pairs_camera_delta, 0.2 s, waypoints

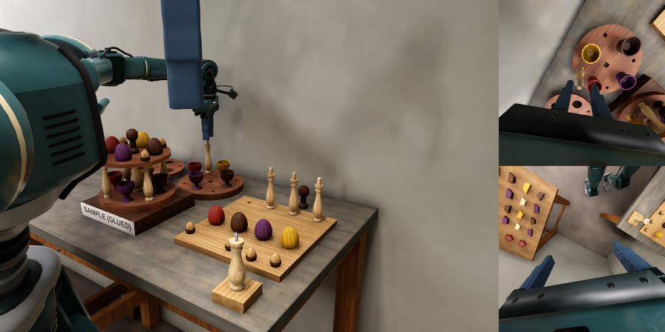R -47 -67 303, 1 94 33, -13 -33 94, 110. L -135 -103 1321, 0 94 33, -22 33 -92, 32. Base. Camera 492, -1 -94 -33

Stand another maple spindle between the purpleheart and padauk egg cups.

R: position x=+0 y=+0 z=+0 | L: position x=+17 y=-28 z=-34
